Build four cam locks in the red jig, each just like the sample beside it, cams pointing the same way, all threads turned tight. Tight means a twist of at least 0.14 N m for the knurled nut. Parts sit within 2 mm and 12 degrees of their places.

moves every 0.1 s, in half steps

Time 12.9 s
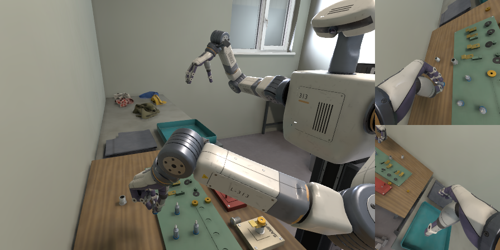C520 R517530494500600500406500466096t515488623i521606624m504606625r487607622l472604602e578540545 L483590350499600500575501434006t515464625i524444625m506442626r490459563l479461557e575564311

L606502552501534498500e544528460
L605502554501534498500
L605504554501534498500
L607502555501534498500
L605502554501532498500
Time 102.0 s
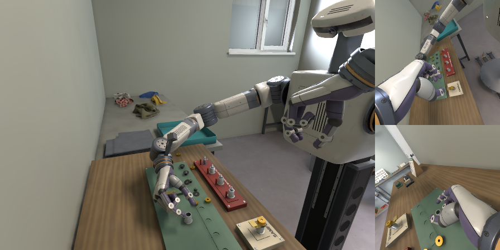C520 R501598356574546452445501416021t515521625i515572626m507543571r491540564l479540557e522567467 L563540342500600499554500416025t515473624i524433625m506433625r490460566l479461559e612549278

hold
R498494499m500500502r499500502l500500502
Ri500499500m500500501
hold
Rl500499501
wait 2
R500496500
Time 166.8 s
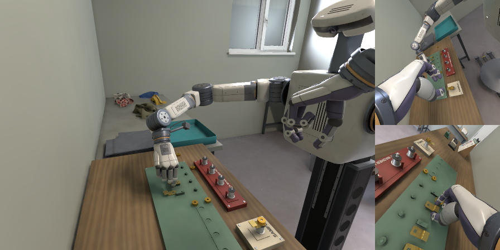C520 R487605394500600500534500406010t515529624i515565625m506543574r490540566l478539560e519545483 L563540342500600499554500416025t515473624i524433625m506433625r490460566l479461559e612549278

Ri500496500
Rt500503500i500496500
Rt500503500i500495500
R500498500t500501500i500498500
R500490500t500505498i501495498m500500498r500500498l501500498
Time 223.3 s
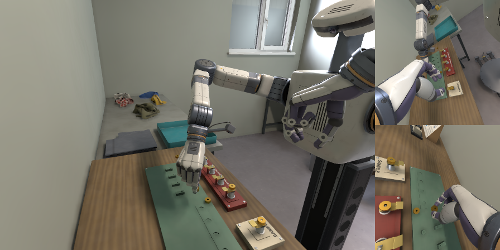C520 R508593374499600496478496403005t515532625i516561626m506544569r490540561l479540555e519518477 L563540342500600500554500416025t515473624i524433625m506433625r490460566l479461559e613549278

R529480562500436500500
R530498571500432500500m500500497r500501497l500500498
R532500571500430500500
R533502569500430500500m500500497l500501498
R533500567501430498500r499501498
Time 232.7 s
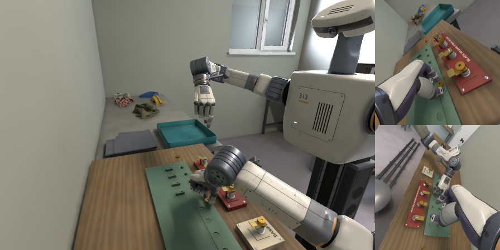C520 R520560425500600500510500401018t515524625i515570626m507544574r490540566l478539559e543524524 L517607374498600504533504406006t515469625i516439625m506456574r490460566l479461559e589581307

L500478500
L499452502500498500500m500500497r500500497l501500497
L503432505500494500500t501491497m500500497r500500497l501500497
L513430520500478500500m500500497
L525440536500462500500m500500497r500500497l500500498
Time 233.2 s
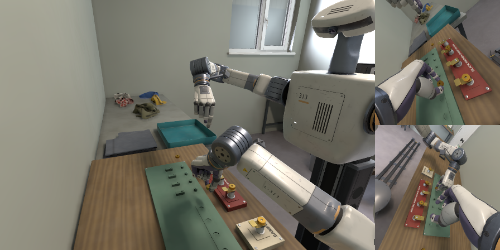C520 R520560425500600500510500401018t515524625i515570626m507544574r490540566l478539559e543524524 L519594376498600503543504410005t515468624i515439626m507456569r491460561l480461555e587577306

L539464554500448500500m500500497r500500497l500500498
L546486567500444500500
L549502572500452500500m500500497r499499497l500499498
L545506569500466500500
L530512548m500500497
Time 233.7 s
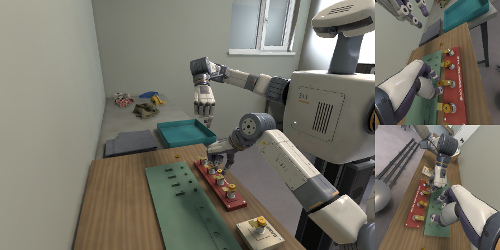C520 R520560425500600500510500401018t515524625i515570626m507544574r490540566l478539559e543524524 L529591392496600502573504432005t515468624i515439626m507456565r490459557l479460552e585580309

L518518526r500499499l500499499
L506516508501500498500
Lm500499499r500498499l500499499
hold
hold
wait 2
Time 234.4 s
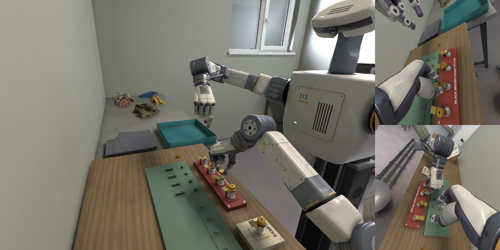C520 R520560425500600500510500401018t515524625i515570626m507544574r490540566l478539559e543524524 L531593394497600502573504432006t515468624i515439626m507455563r490457556l478458551e585582311

L500502500498498501500
L499506502495498503500
L501508502
L502508501
L500508500
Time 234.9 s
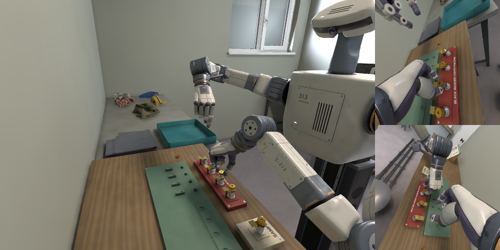C520 R520560425500600500510500401018t515524625i515570626m507544574r490540566l478539559e543524524 L531595394496600500574503433006t515468624i515439626m507455563r490457556l478458551e585582312

L500508500
L500508500
L500508500
hold
hold
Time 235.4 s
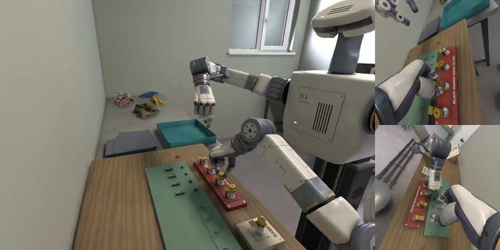C520 R520560425500600500510500401018t515524625i515570626m507544574r490540566l478539559e543524524 L531597394496600500574503433006t515468624i515439625m507455563r490457556l478458551e586583312

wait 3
Rt500499500i500501500
Rt500491501i499510501
Rt500479502i500523501
Rt500470499i500530498
Rt500473497i501524496
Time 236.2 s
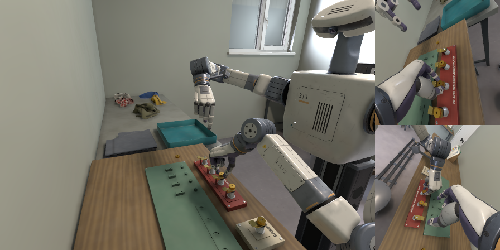C520 R520560425500600500510500401049t515505626i515592627m507544574r490540566l478539559e543524524 L531597394496600500574503433006t515468624i515439625m507455563r490457556l478458551e586583312

hold
hold
hold
hold
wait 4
R492506506501504504500t500507501i500485502
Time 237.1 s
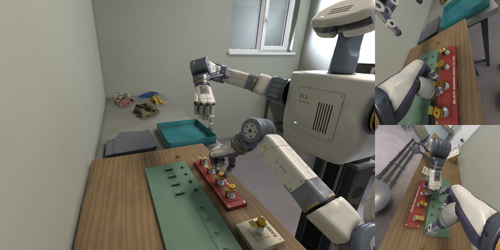C520 R520560425499600500510500401071t515488623i515605623m507544574r490540566l478539559e543524524 L531597394496600500574503433006t515468624i515439625m507455563r490457556l478458551e586583312

R482512514501508511500t500511501i500481496
R465526528503514519500t500514500i500483494
R451536541505520528500t500512496i501486483
R438546553507526535500t500511490i501489487
R430552558506528539500t501512483i501490491
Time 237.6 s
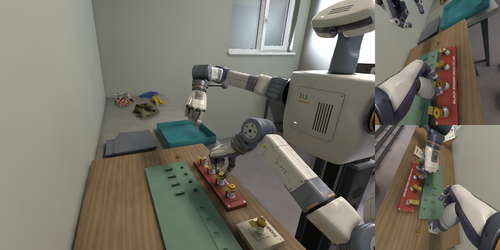C520 R508569435478597506494504400036t515509618i516576609m507544574r490540566l478539559e549527530 L531597394496600500574503433006t515468624i515439626m507455563r490457556l478458551e586583312

R426556558506528539500t501510486i501492498
R426558558508526539500t501511492
R431564554508526539500t500505499i500499499
R439574548508528539500t500506499i501493498m500500498r500500498l501501499e519514514
R458588532506526537500t500503499i500499500m499500500r500499500l501500500
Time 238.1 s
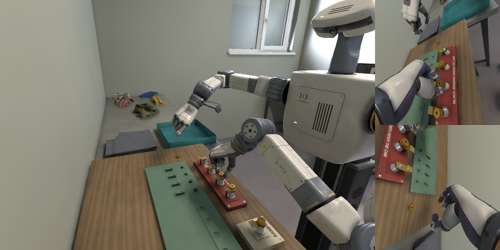C520 R490585449451585520469504405019t516522607i517567606m507544573r490540565l479539559e556533535 L531596394496600500574503433006t515468624i515439626m507455563r490457556l478458551e586583312

R479598515505522535500r500500501
R495604503505518526500i500501501m500500501r500500501l500500501
R501602498503512519500t501504499i501495499m500500499r500501498l500500499
R501586498501506511500t500501500i500499500m500500501r500500499l500501500 Lt501492498i502510497
R501564498500502506500t500501500i499502500m500500501r500500501l500500501
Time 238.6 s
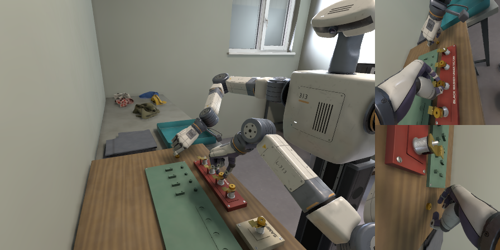C520 R488608450440575528458500409015t517525606i518566607m506544574r490540565l479539559e551539532 L531597394496600500574503433006t515468624i516439625m507455563r490457556l478458551e586583312

R498540499m500500501r500500501l500500501 L500500500
R500528500
R500514500
R500506500
hold
hold
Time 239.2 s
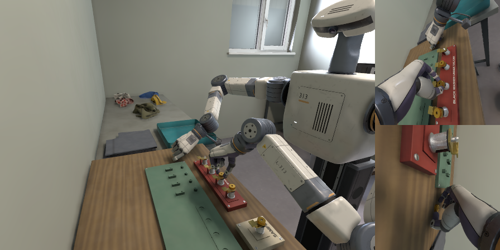C520 R488613450439574528458500409017t517525606i517569607m506544574r490540566l479539560e549542530 L531597394496600500574503433006t515468624i516439625m507455563r490457556l478458551e586583312

hold
R495504503501500498500t501504500i501495500
R490508506
Rt501504500
Ri500496501
Rt500502501i500496501
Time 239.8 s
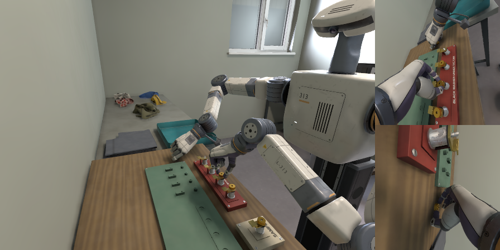C520 R487613450439574528458500409010t517529606i518565607m506544574r490540566l479539560e549542530 L531596394496600500574503433006t515468624i516439625m507455563r490457556l478458551e586583312

Rt500502501i500496501
Rt500503500i500495500
Rt501503500i501495500
Rt501499500i500499500
Rt501501499i501498499m500500499r500500499l500500499
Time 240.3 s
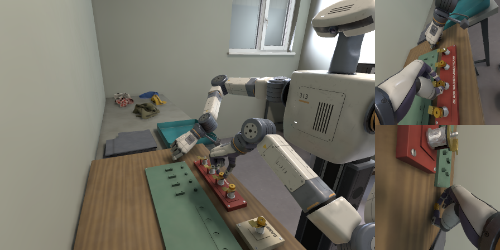C520 R487613450439574528458500409007t517531607i518562608m506544574r490540566l479539560e549542530 L531596394496600500574503433006t515468624i516439625m507455563r490457556l478458551e586583312

R499502504t501502498i501497498m500500497r500500497l501500497
R501492502t501503499i501496499
R501474502m500500497r500500497l501501497
R500454500499500498500t500501500m500500497r500500497l500500498
R496442493494500490500i500498499m500500497l500500498
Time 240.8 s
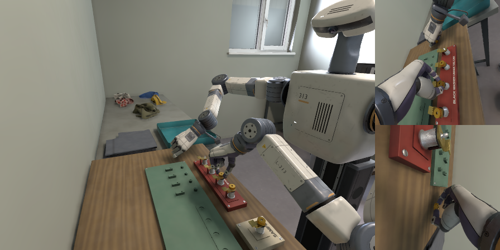C520 R487609450440575528458500409006t518532606i519561608m506544570r490540562l479540556e551540532 L531597394496600500574503433006t515468624i516439625m507455563r490457556l478458551e586583312

R491442481489500478500m500500497r500501498l500501498
R484456467483500462500t499501499l500501499e478468483 Le500500500
R478472452477500448500
R474484445473500441500
R474492443471500440500e453492458
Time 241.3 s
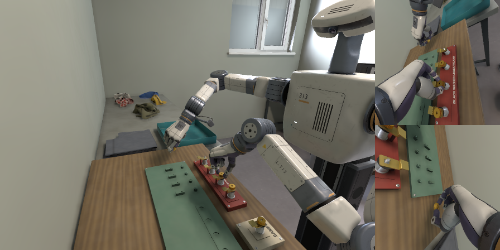C520 R484600441469594515458501409006t517532606i518561608m506544567r490541560l478540554e545533527 L531597394496600500574503433006t515468624i516439625m507455563r490457556l478458551e586583312

R476496444471502440500e453506454 Lt503491498i501509497
R476500444469502438500
R474500443469500438500
R473502441468500437500
R475502439469500438500
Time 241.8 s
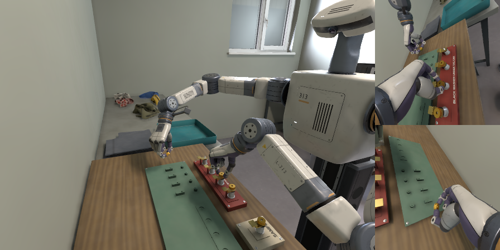C520 R479599426521597491458501409006t517532606i518561608m506544567r490541560l478540554e532537512 L531596394496600500574503433006t516468625i516439625m507455563r490457556l478458551e586583312

R475504441469500438500
R475504441471500440500 Lt501491498
R474510443472502444500
R479522449480502459500e475566402
R484538460487502473500e486560415
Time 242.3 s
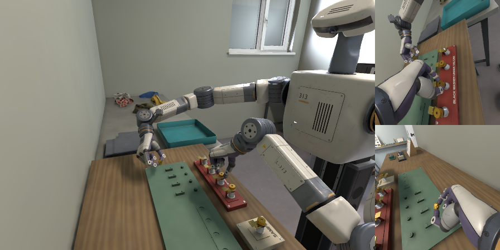C520 R475601411563572470458500409006t517532606i518561608m506544567r490541560l478540554e522552488 L531597394496600500574503433006t516468625i516439625m507455563r490457556l478458551e586583312

R492546477e494548440
R494544490499500496500
R499534498
R500522500
R500510500
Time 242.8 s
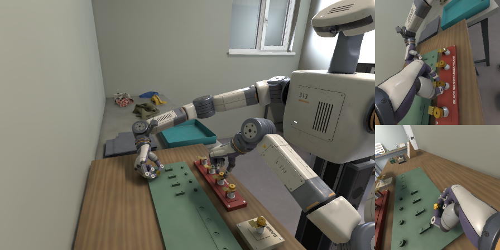C520 R474609407567567468458500409006t517532606i518561608m506544567r490541560l478540554e521559478 L531596394496600500574503433006t516468625i516439625m507455563r490457556l478458551e586583312

hold
hold
Ri500497498
Rt500502499i500496498r500501500
Rt500503499i501495498m500500499r500501499l500500499 Lt500491497
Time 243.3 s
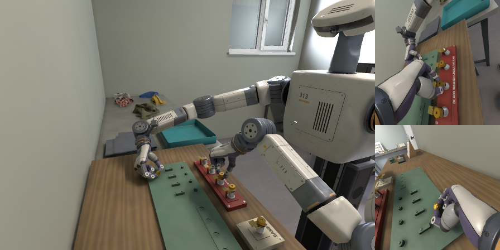C520 R474609407566568468458499409006t517532606i518561607m506544567r490541560l478540554e521559478 L531596394496600500574503433006t516468625i516439625m507455563r490457556l478458551e586583312

Rm500501498
Rr500501498l500501498
hold
Rm500500499
Rt500502499i500498499
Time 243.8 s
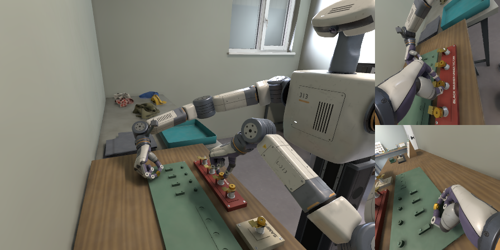C520 R474609407567568468458499409006t517532606i518561608m506545565r490542558l478541552e521559477 L531597394496600500574503433006t515468624i516439625m507455563r490457556l478458551e586583312

Rt500501500i500499500m500500501r500500501l500499501
Rt500498500i500502500m500500501
Rt500495501i500504500
Rt499491499i499510499m500500502r500499502l500500501
Rt499491501i498510500m500499505r500498504l501499503
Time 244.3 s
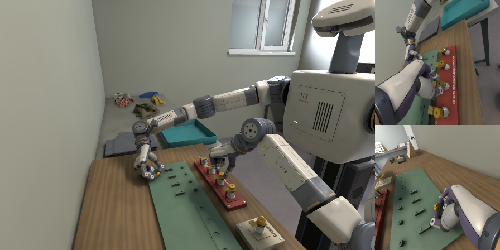C520 R474609407567568468458499409014t517527607i518566608m506545566r490542559l478541554e521559478 L531596394496600500574503433006t515468624i516439625m507455563r490457556l478458551e586583312

R501506502t500495500i499506500m500500505r500498505
R501500502t500498500m500499505r500498506l501499503
R502488501t500500499m500500504r500500505l501499503
R500472500r500500505l500500502
R500460500r500501503l500500502
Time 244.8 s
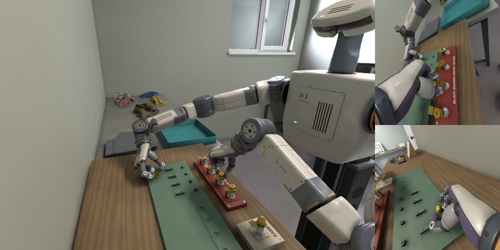C520 R474607407567567469458500409021t517521606i517572608m506544574r490539567l479539558e521558479 L531597394496600500574503433006t515468624i516439625m507455563r490457556l478458551e586583312

R500464500r500501500
R500476500
hold
R500496500r500500499
hold
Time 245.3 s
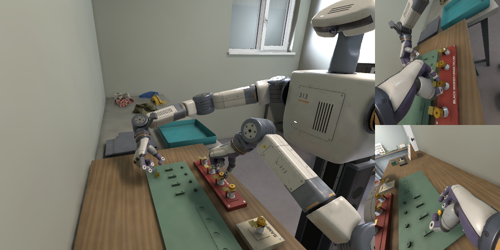C520 R474602407567567469458500409021t517522606i517572608m506544574r490540566l478539559e521556481 L531597394496600500574503433006t515468624i516439625m507455563r490457556l478458551e586583312

hold
hold
R500494500
R500482500
R500462500
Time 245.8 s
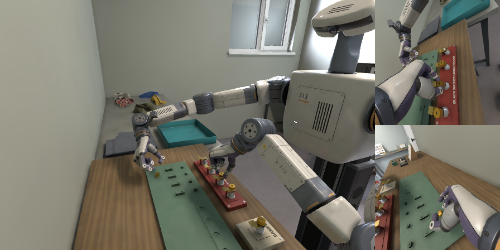C520 R474599407567567469458500409021t517522606i517572608m506544574r490540566l478539559e521555481 L531597394496600500574503433006t515468624i516439625m507455563r490457556l478458551e586583312

R500450500e498472516
R500460500
R500482500
R500496500
hold
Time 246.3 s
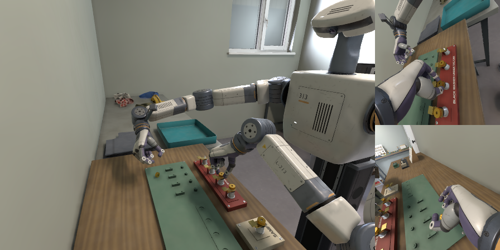C520 R474593407567567469458500409021t517522606i517572608m506544574r490540566l478539559e520552484 L531597394496600500574503433006t515468624i516439625m507455563r490457556l478458551e586583312

hold
hold
Rt500500501i499501502
Rt501495508i498508510
Rt501484516i498520516
Rt501473515i499526513
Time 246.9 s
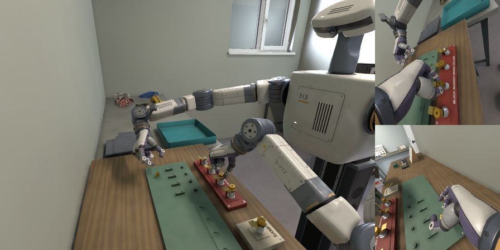C520 R474593407567567469458500409032t517516615i514582619m506544574r490540566l478539559e520552484 L531597394496600500574503433006t515468624i516439625m507455563r490457556l478458551e586583312

Rt498472508i501520506
Rt499483502
Rt498493499i501506499
Rt499498499
hold
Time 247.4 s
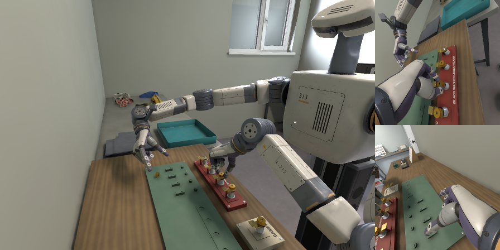C520 R474593407567567469458500409071t516488623i516605624m506544574r490540566l478539559e520552484 L531597394496600500574503433006t515468624i516439625m507455563r490457556l478458551e586583312

hold
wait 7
Lt501493499i500506499
L500498500500502500500t500498500i500502500
L500492500t500501500i500499500
L500480500500500500500t500504500i500497500
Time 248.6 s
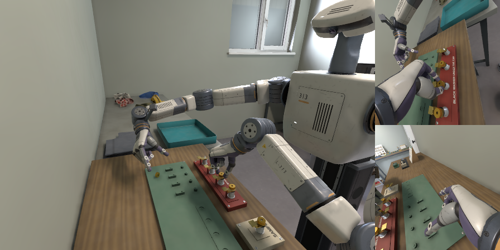C520 R474593407567567469458500409072t515488623i516606624m506544574r490540566l478539559e520552484 L531596394496600500573503432008t515469625i515438626m507455563r490457556l478458551e586583312

L500456500500500500500t500505499i500495499m500500501
L501432498501504498500t501507500i500493500m500499503r500502503l500501501
L506418487499518498500m500501507r500502507l501502505
L510420470497532495500t500503500m500500506r500501505l500502504
L519448445497534495500m499500505r500500503
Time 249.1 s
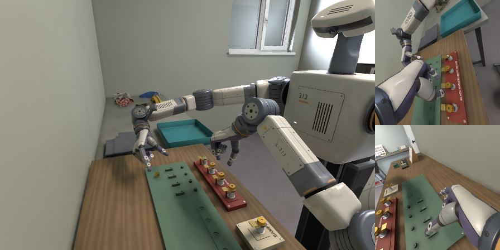C520 R474593408567567469458500409072t515488623i516606624m506544574r490540566l478539559e520552484 L532580392497600500565501424018t515476624i516431625m507456569r490459561l478460555e580574310

L524480428499530496500m500501504r500500502l501501503
L521506439501518496500m500501504l501501503
L512518464m500501503r500500502
Lr500500502l500500502
L501508498r500500502
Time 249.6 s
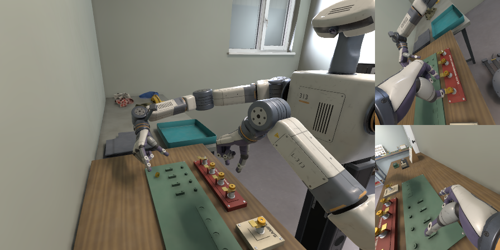C520 R474593407567567469458500409072t515488623i516606624m506544574r490540566l478539559e520552484 L536580380500600500554500416018t515477624i516430626m506457574r490459564l479462558e588573302

hold
Ll500499501
hold
Lr500501501
hold
hold
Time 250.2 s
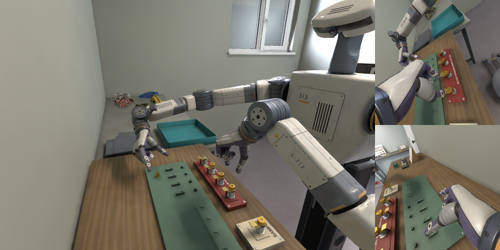C520 R474593407567567469458500409072t515488623i516606624m506544574r490540566l478539559e520552484 L536580380500600500554500416018t515477624i516430626m506457574r490460566l478461560e588574302

R500494500502500507500t500505501i500496501
R502490499508502517500t500515502i500482502
R502492501516502533500
R504502501523502546500i500487500
R504506499529502554500i500489500
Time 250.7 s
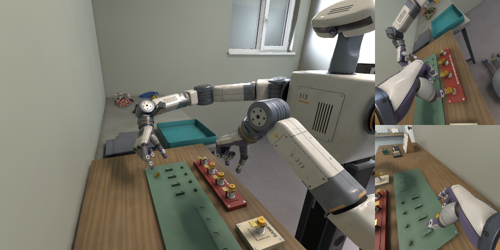C520 R473593408548585477456501410047t515504626i516587625m506544574r490540566l478539559e522547491 L536580380500600500554500416018t515477624i516430626m506457574r490460566l478461560e588574302

R505510497530502558500t499502498i499488500
R505512495531502560500t499507499i499488500e509446534 L500500500
R507514496531504560500t500510500i500490500
R509514496531504560500t500511500i500494500
R509516496531502560500t500511500i500496500
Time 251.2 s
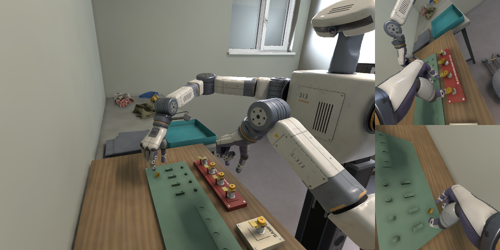C520 R473597408499600502454501411028t515514625i515572626m506544574r490540566l478539559e524535499 L536580380500600500554500416018t515477624i516430626m506457574r490460566l478461560e588573302

R507518496531502560500t500510500
R507518496530502558500t500501499i500495499
R505518495528502556500t501509498i502487497m500500498r500500498l501500498
R505518497525502551500t500503499i500497499m500500501r500500499l501500500
R502518499517502536500t501512498i501492498m500500498r500500498l500500499
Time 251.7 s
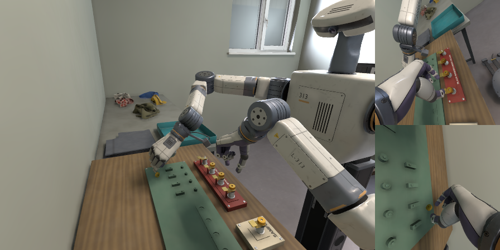C520 R474601408455585525452500412014t515524623i516563624m506544574r490540565l479539559e523533495 L536580380500600500554500416018t515477624i516430626m506457574r490460566l478461560e588573302

R501516498509500519500t500499501i499508502m500500501r500500501l500500501
R498522499504500509500m500500501l500500501
R498526499
R499526502
R500520500
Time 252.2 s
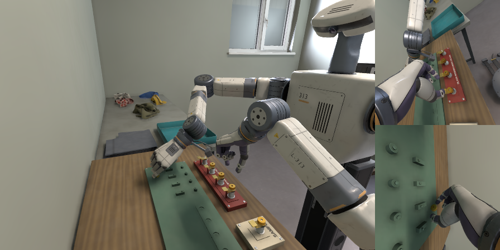C520 R473606408449582527452499412018t515524624i515570626m506544574r490540566l479539559e522537493 L536580380500600500554500416018t515477624i516430626m506457574r490460566l478461560e588573302

hold
R500504500
hold
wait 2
R498500499502494499500t500505500i500494500
R496500499502488499500
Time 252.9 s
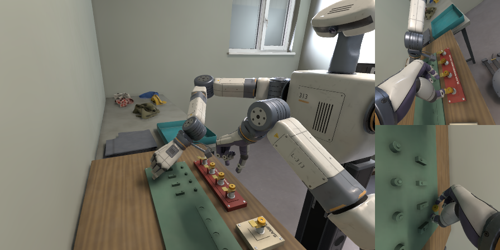C520 R473607408449582527454500411015t515526624i515567626m506544574r490540566l479539559e522538493 L536580380500600500554500416018t515477624i516430626m506457574r490460566l478461560e588573302

Rt500505500i500494500
Rt500504500i500494500
Rt500504500i501494500
Ri501493499
Rt499500500i500496499
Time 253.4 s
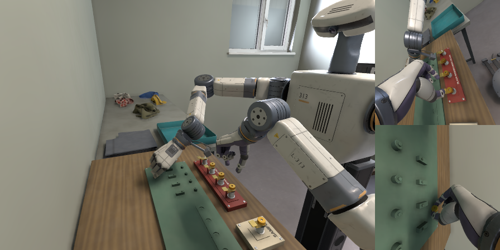C520 R473607407449582525457501410007t515530625i516560626m506544574r490540566l479539559e522537494 L536580380500600500554500416018t515477624i516430626m506457574r490460566l478461560e588573302

R500500500t500505499i500493498m500500498r500500498l500500499
R500494500i501495498m500500497r500500497l500500497
R500486500i501495499m500500497
R500474500t501506498m500500497r500500497l501501497
R500468500m500500497r500501498
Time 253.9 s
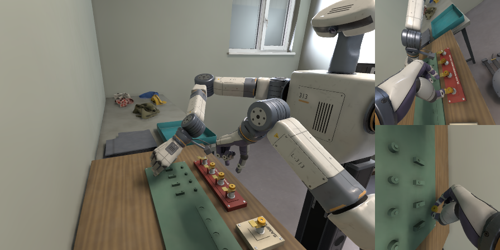C520 R473604407449582525457501410007t515530624i516560626m506544571r490540562l479540556e522536494 L536580380500600500554500416018t515477624i516430626m506457574r490460566l478461560e588573302

R498468499497500497500r500501498e503478505
R498478501494502490500
R495484503485504479500
R495486505476506466500
R492486506469510456500
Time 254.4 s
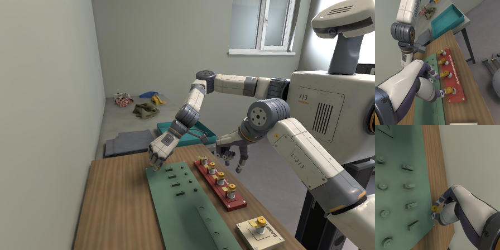C520 R473599408464592516454498411007t515530624i516560626m506544569r490541561l479540555e524532497 L536580380500600500554500416018t515477624i516430626m506457574r490460566l478461560e588574302

R492486506462512448500
R490486506461512446500
R490488506461512446500
R490490506459512445500
R492496508459512445500
